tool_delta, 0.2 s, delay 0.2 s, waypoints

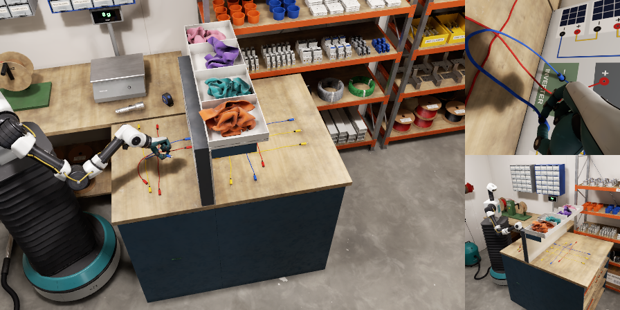R -357 1569 1445, 55 78 -30, 33 13 93, 2, tips 16 35 106, 19 58 109, 6 46 62, -10 43 56, -22 42 51. Base. Camera 1691, -2 73 68, 100 3 0

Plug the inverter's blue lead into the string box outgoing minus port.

R434569453460486472499t506525483i505476480m500500500r500501500l500500500 B500500500
